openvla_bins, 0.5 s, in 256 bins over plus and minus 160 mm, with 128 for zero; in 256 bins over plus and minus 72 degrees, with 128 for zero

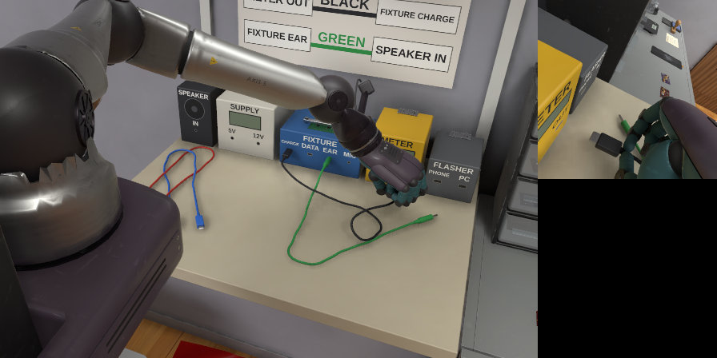R 232 38 940, 12 73 67, 90 20 -38, 0, tips 18 37 106, 19 53 108, 7 44 66, -10 42 59, -22 40 54. Base. Camera 579, 1 -83 -55

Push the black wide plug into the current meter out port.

129 129 129 128 128 128 0 128 128 128 128 128 128 128 128 128 128 128 128 128 128 128 128 128 128
